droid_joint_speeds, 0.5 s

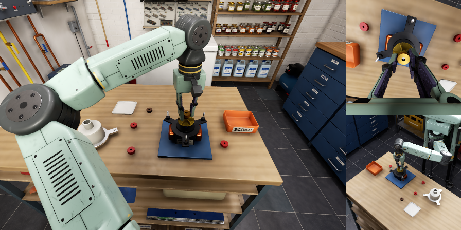R joints -37 108 68 106 66 105 105, 634 -148 137, 0 0 -100, 1 100 0, 26. Torso joints 595. Base. Camera 239 -17 474, 74 -16 -65, -21 -98 0

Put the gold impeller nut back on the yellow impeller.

[0.04, -0.11, -0.08, 0.01, 0.07, 0.10, 1.76, 0.86, 0.001, 0.000, 0.000, 0.000]
